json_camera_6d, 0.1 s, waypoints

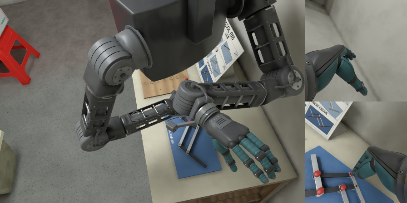R 226 76 1130, 11 56 82, 96 -28 7, 0, tips 15 40 124, 17 52 126, 7 44 69, -10 41 61. L 207 152 531, 53 85 1, -21 12 97, 96, tips 15 12 123, 21 -106 124, 4 -106 125, -13 -107 122. Base. Camera 1048, -11 -56 -82
{"right": {"position": [0.226, 0.076, 1.130], "rotation": [-0.269, -0.781, 0.564, 0.957, -0.282, 0.065], "gripper": 0.000, "thumb": [0.015, 0.040, 0.124], "index": [0.017, 0.052, 0.126], "middle": [0.007, 0.044, 0.069], "ring": [-0.010, 0.041, 0.061]}, "left": {"position": [0.207, 0.152, 0.531], "rotation": [-0.821, 0.516, -0.244, -0.214, 0.118, 0.970], "gripper": 0.096, "thumb": [0.015, 0.012, 0.123], "index": [0.021, -0.106, 0.124], "middle": [0.004, -0.106, 0.125], "ring": [-0.013, -0.107, 0.122]}, "base": [0.000, 0.000, 0.000]}

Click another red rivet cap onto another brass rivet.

{"right": {"position": [0.226, 0.078, 1.134], "rotation": [-0.268, -0.780, 0.566, 0.957, -0.285, 0.061], "gripper": 0.000, "thumb": [0.015, 0.045, 0.123], "index": [0.017, 0.047, 0.124], "middle": [0.007, 0.044, 0.070], "ring": [-0.010, 0.042, 0.061]}, "left": {"position": [0.207, 0.152, 0.530], "rotation": [-0.819, 0.518, -0.249, -0.222, 0.115, 0.968], "gripper": 0.096, "thumb": [0.015, 0.012, 0.123], "index": [0.021, -0.106, 0.124], "middle": [0.004, -0.106, 0.125], "ring": [-0.013, -0.107, 0.122]}, "base": [0.000, 0.000, 0.000]}
